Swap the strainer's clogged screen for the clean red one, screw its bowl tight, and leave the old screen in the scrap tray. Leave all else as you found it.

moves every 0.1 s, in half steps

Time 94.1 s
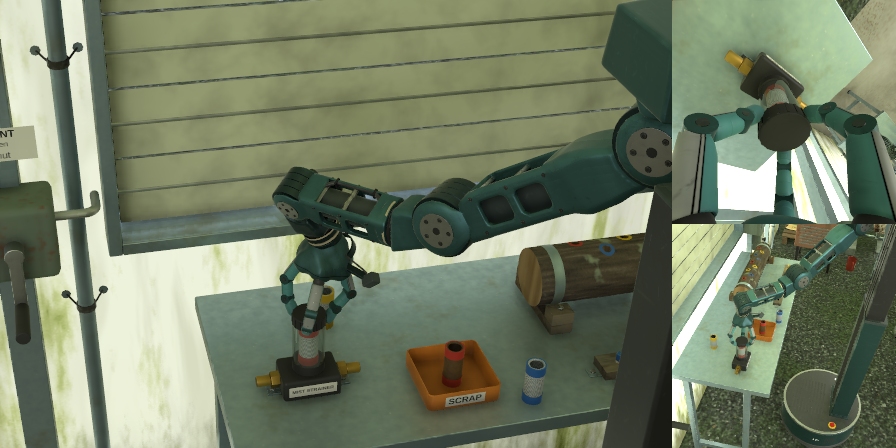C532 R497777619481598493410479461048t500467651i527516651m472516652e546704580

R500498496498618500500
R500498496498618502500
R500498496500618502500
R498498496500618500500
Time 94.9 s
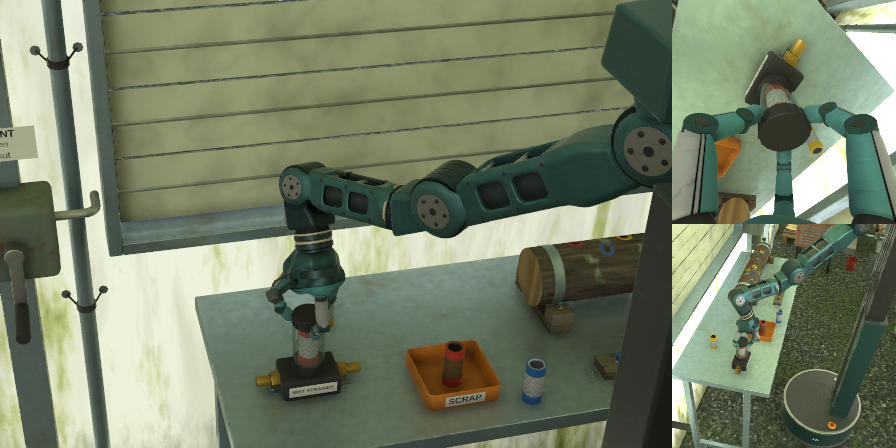C532 R497777618496598520479480596048t500467651i528516651m472516652e546699585

R496498500500620502500
R496498500502618500500
R498498500502618500500
R498498500502616500500
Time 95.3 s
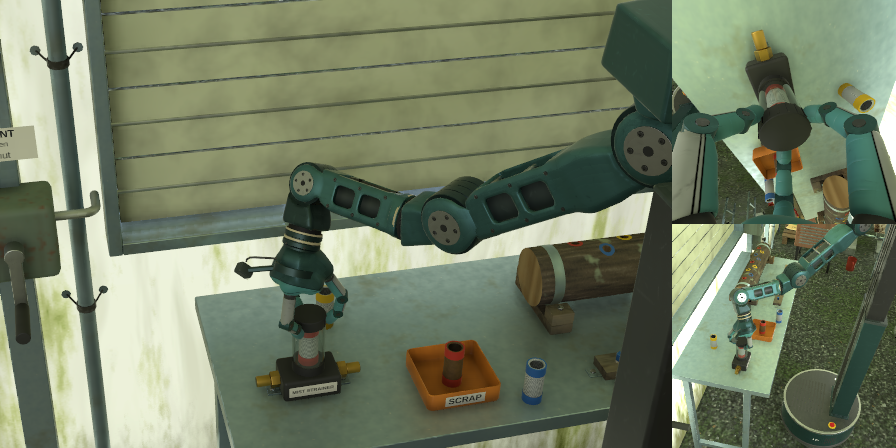C532 R497777619513598516556480580048t500467651i528516651m472516652e550705583

R498498500502600502500
R498498500502580500500
R498496500502558500500
R498496500502540500500
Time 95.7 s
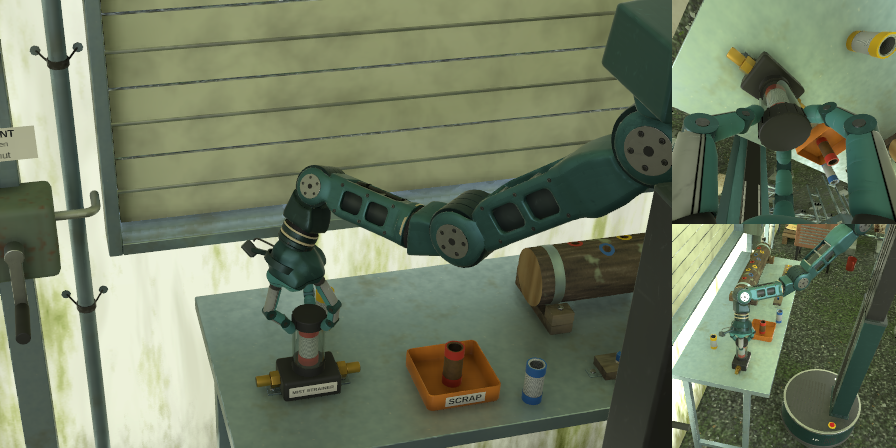C532 R497777619519598507589480542048t500467651i528516651m472516652e553709581

R498496500504530500500
R498496500502528498500
R498496500502528498500
R498496500502528500500
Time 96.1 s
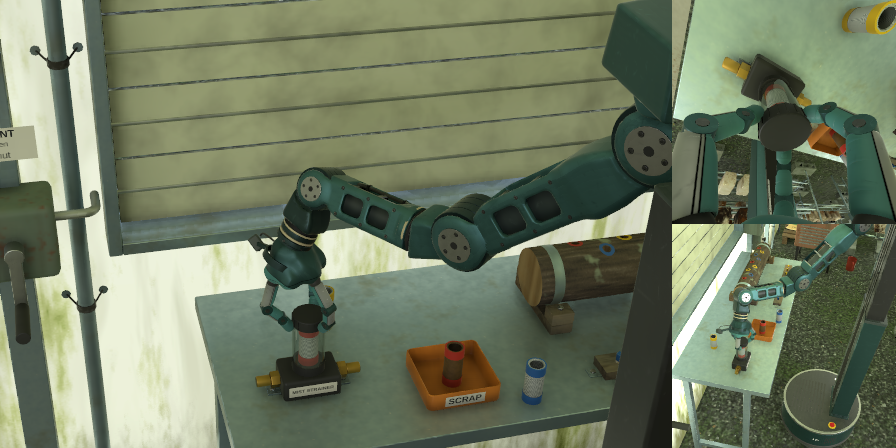C532 R497777619520598504595479524048t500467651i528516651m472516652e554710580

R498496500502530500500
R498496500502530500500
R498496500502530498500
R498496500502530498500
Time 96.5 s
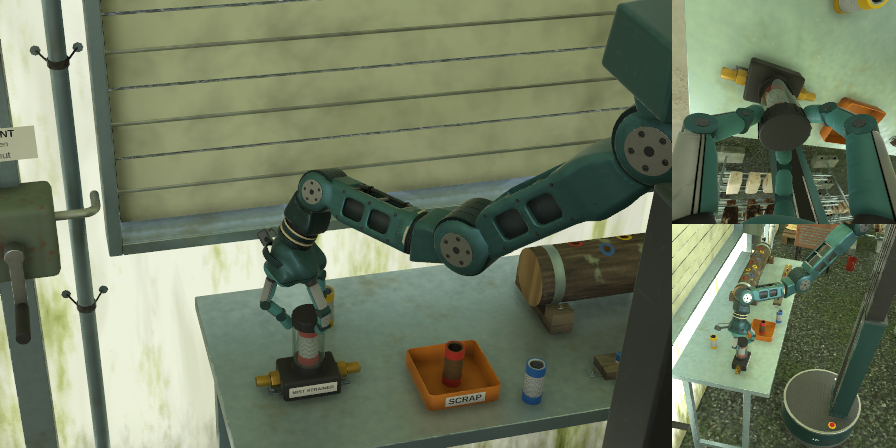C532 R497777619521598500598479505048t500467651i528516651m472516652e554711579

R498496500502530498500
R498496500502532500500i454475463m547473461
R500498498500500500500t500540478i453475464
Ri453475463
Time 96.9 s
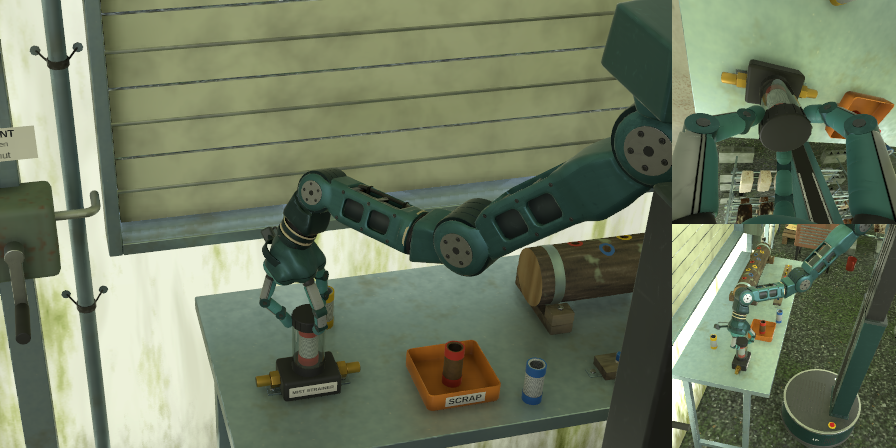C532 R497777619520598499598480501048t500468651i528516651m471516652e554711579

Ri453475463m548472460
Ri453475463
Ri453475463
Rt500536481i456477468m545474466
Rt500517494i477488490m524486489
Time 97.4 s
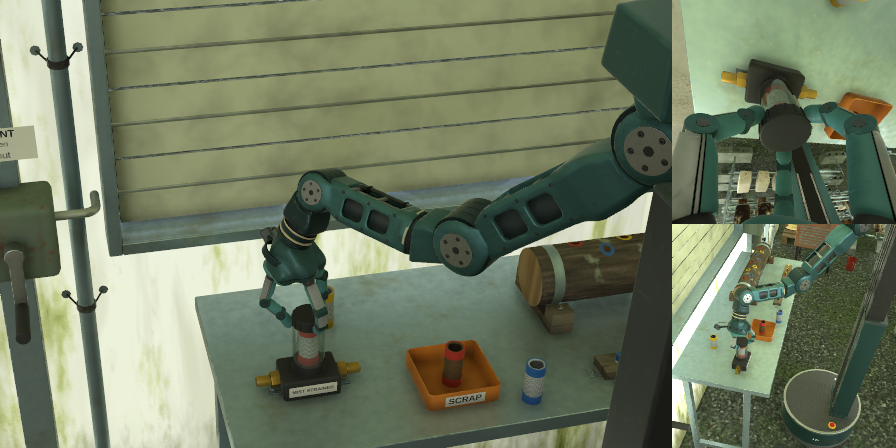C532 R497777619520598499598480500048t500468651i528516651m471517652e554711579

R502494496504500498500t500499500i500500501m500500501
R502492496m499500500
R502492496t500499500i501500500m499501500
R502492498t500499499i500500499m499501499
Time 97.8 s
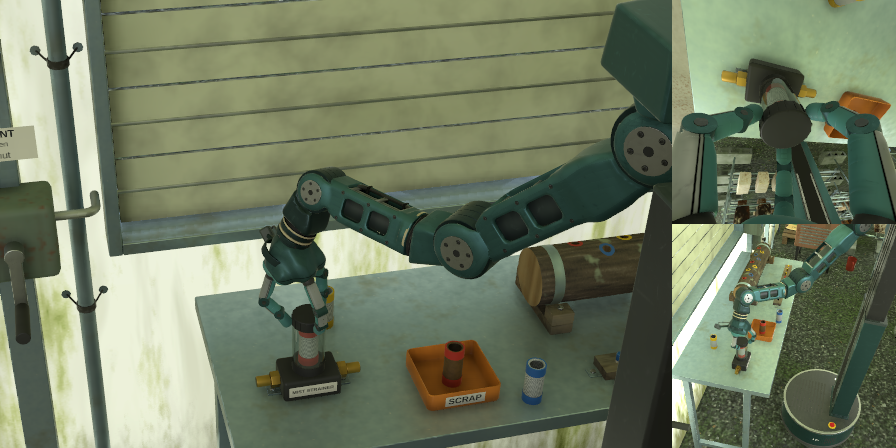C532 R497776618521598500598479499054t500465651i531518653m470517652e555712578

R502492500t500497500i501501499m497502500
R502478500t500489500i508505499m491505500
R500460500t500483501i514508499m488507500
R504442498503500506500t500488501i512507500
